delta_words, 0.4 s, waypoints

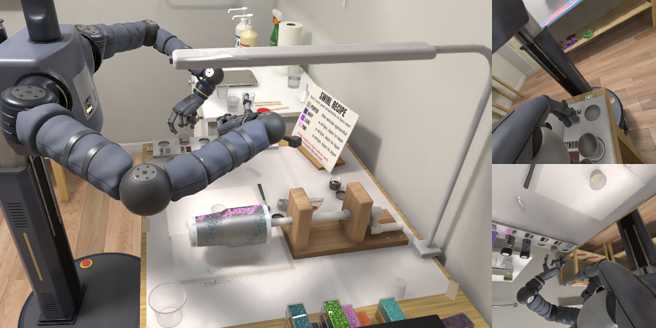R -11 505 995, -18 -16 97, -53 85 4, 65, tips 15 -6 125, 18 100 126, 6 46 90, -10 41 66, -21 39 60. L -204 734 1319, -7 100 1, 83 5 56, 56, tips 15 -11 124, 24 -82 126, 6 -83 126, -10 -40 66, -22 -39 60. Base. Camera 811, 2 56 83, 100 -3 0

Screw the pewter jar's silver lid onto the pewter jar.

R open 7t500494498i497505498m500497484l500500500 L right 1 up 1 tipaway 0 open 1t500500500i500501500m500500500r500500500l500500500 B501500499
